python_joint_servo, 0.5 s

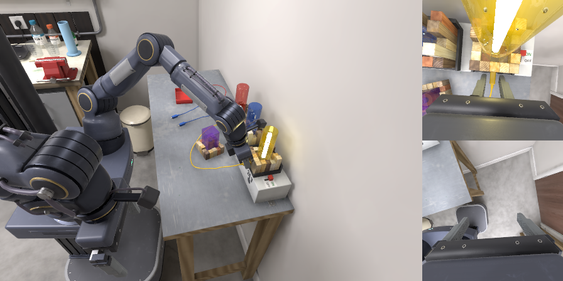R joints -9 -15 -17 103 -23 81 -8, 313 -371 293, 14 0 -99, 0 -100 0, 110. L joints -27 56 4 67 -41 57 60, 614 -23 118, 34 7 -94, 21 -98 0, 28. Torso joints 509. Base. Camera 452 -573 754, 5 72 -70, 100 -3 4
right.servo_j([-0.153, -0.270, -0.300, 1.799, -0.403, 1.411, -0.142])
right.gripper.move(0.110)
left.servo_j([-0.463, 0.981, 0.075, 1.162, -0.722, 1.000, 1.051])
left.gripper.move(0.028)
torso.move(0.509)
base.move(0.000, 0.000, 0.000)

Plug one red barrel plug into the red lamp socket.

left.servo_j([-0.363, 0.722, 0.144, 1.409, -0.698, 0.961, 0.815])
